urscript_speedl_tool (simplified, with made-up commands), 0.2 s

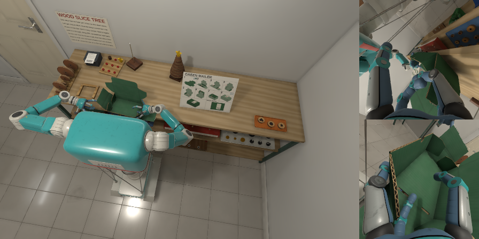R -277 1341 733, -89 44 14, 14 -2 99, 126, tips 0 -74 122, 46 0 123, 0 101 104, -17 0 123. L -575 1271 704, 87 47 -17, -46 89 9, 0, tips 0 -8 108, 73 0 123, 0 7 91, -68 0 125. Base. Camera 2176, 4 90 44, 100 -5 0

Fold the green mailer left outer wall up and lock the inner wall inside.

right: speedl(in_tool([0.000, 0.000, 0.000, 0.00, 0.00, 0.00]), a=5)
right: rq_move(0)
right: set_thumb([0.000, 0.033, 0.001])
right: set_index([0.000, 0.000, 0.000])
right: set_middle([0.000, -0.007, 0.007])
right: set_ring([0.000, 0.000, 0.000])
left: speedl(in_tool([0.000, -0.001, -0.002, -0.02, 0.01, 0.01]), a=5)
left: rq_move(255)
left: set_thumb([0.000, 0.000, 0.000])
left: set_index([0.000, 0.000, 0.000])
left: set_middle([0.000, 0.000, 0.000])
left: set_ring([-0.030, 0.000, -0.016])
set_base([0.000, 0.000, 0.00])
